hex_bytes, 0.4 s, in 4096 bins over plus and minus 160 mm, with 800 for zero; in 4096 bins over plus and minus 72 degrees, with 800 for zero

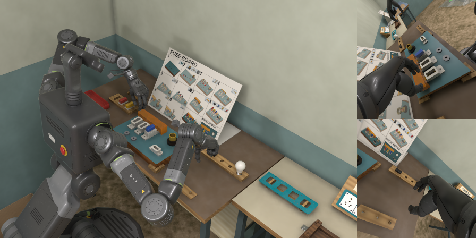R 117 1101 1157, 0 100 1, 74 0 67, 49, tips 15 14 124, 24 79 126, 6 79 126, -10 40 66, -21 39 60. L -193 1139 1562, 0 100 0, -67 0 74, 34, tips 15 -22 124, 24 -71 126, 6 -72 125, -10 -40 66, -21 -39 59. Base. Camera 1272, 1 62 79, 100 -1 0

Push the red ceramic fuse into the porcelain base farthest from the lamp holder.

8008008008008008007C58008008008008008008008008008008008008008008006FDC8683F800800800A48800800800800800800800800800800800800800800800800800800
